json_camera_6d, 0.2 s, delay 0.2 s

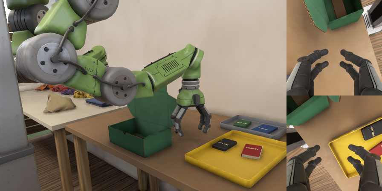R 170 121 800, 5 98 20, 97 -10 24, 73, tips 19 -44 147, 18 45 146, -18 45 147, -18 -45 146. L -151 15 1208, 35 94 0, -88 33 -35, 30, tips 18 23 147, 18 -23 147, -18 -23 146, -18 23 147. Base. Camera 406, -7 -98 -20
{"right": {"position": [0.170, 0.121, 0.800], "rotation": [-0.253, -0.183, 0.950, 0.966, -0.101, 0.238], "gripper": 0.073, "thumb": [0.019, -0.044, 0.147], "index": [0.018, 0.045, 0.146], "middle": [-0.018, 0.045, 0.147], "ring": [-0.018, -0.045, 0.146]}, "left": {"position": [-0.151, 0.015, 1.208], "rotation": [0.323, -0.122, -0.938, -0.878, 0.331, -0.345], "gripper": 0.030, "thumb": [0.018, 0.023, 0.147], "index": [0.018, -0.023, 0.147], "middle": [-0.018, -0.023, 0.146], "ring": [-0.018, 0.023, 0.147]}, "base": [0.000, 0.000, 0.000]}

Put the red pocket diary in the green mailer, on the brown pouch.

{"right": {"position": [0.292, 0.130, 0.808], "rotation": [0.179, -0.207, 0.962, 0.981, -0.030, -0.189], "gripper": 0.073, "thumb": [0.019, -0.044, 0.147], "index": [0.018, 0.046, 0.146], "middle": [-0.018, 0.045, 0.147], "ring": [-0.018, -0.044, 0.146]}, "left": {"position": [-0.150, 0.015, 1.208], "rotation": [0.323, -0.122, -0.938, -0.879, 0.330, -0.345], "gripper": 0.031, "thumb": [0.018, 0.024, 0.147], "index": [0.018, -0.023, 0.147], "middle": [-0.018, -0.024, 0.147], "ring": [-0.018, 0.024, 0.147]}, "base": [0.000, 0.000, 0.000]}
